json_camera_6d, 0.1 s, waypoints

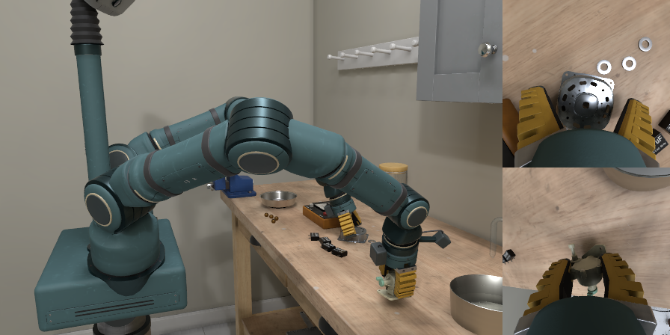R 306 239 903, 9 85 52, 20 50 -84, 39. L 323 198 1331, 42 91 1, -36 18 -92, 84. Camera 473, -3 -98 -19
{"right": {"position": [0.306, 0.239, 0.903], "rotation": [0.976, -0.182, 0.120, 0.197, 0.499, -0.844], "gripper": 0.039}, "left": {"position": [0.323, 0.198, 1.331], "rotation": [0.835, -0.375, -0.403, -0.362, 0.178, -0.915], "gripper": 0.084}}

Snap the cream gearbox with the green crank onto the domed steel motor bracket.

{"right": {"position": [0.306, 0.238, 0.903], "rotation": [0.976, -0.182, 0.120, 0.197, 0.499, -0.844], "gripper": 0.025}, "left": {"position": [0.323, 0.193, 1.330], "rotation": [0.832, -0.372, -0.412, -0.370, 0.182, -0.911], "gripper": 0.084}}
